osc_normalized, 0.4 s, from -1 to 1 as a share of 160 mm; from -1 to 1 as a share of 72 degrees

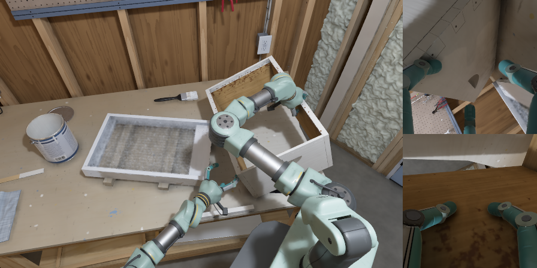R 311 -666 288, -13 -64 -75, 43 -72 54, 34, tips 0 -30 148, 27 22 149, -8 4 138. L 405 -257 160, 3 -96 -28, 0 28 -96, 89, tips 0 53 147, 46 -25 146, -45 -26 146. Camera 110 250 1080, 41 -52 -75, -81 -59 -3

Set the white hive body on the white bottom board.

[-0.153, 0.165, -0.002, 0.002, 0.003, 0.070, 0.79, 0.000, 0.056, -0.030, 0.002, -0.006, 0.000, 0.000, 0.000, 0.000, -0.360, 0.148, 0.005, -0.006, -0.001, -0.082, -0.38, 0.000, 0.000, 0.000, 0.000, -0.007, 0.003, 0.000, 0.000, 0.000]
